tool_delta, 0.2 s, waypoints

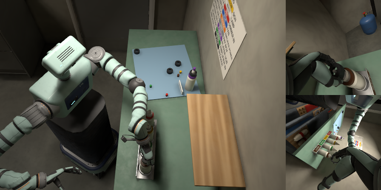R -305 1059 239, 76 53 -37, 44 0 90, 81, tips 13 -10 103, 18 89 104, 3 90 105. L 22 1101 361, 0 100 0, -52 0 85, 37, tips 13 -14 105, 20 -63 105, 6 -64 105. Base. Camera 1306, 0 83 55, 100 0 0

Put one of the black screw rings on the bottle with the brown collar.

R500500500t500500500i500500500m500500500 L499501501500500500485t501479495i499511498m500510497 B500500500
